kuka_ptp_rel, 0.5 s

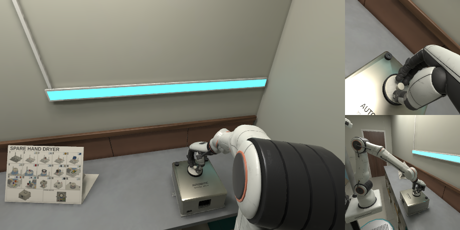R joints 27 3 122 35 40 -83, 553 -125 153, -2 4 -100, 98 22 -1, 23, tips 22 45 177, 33 89 178, 9 89 178, -14 57 93, -30 56 84. Torso joints 541. Base. Camera 30 134 776, 86 -21 -47, -24 -97 0

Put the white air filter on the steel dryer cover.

PTP_REL {A1 1.83, A2 -8.22, A3 1.00, A4 -7.84, A5 7.52, A6 3.94}
GRIP(59.6)
SET_thumb({thumb_x -0.1, thumb_y -13.8, thumb_z 0.1})
SET_index({index_x 0.0, index_y 14.4, index_z 0.0})
SET_middle({middle_x 0.0, middle_y 14.4, middle_z 0.0})
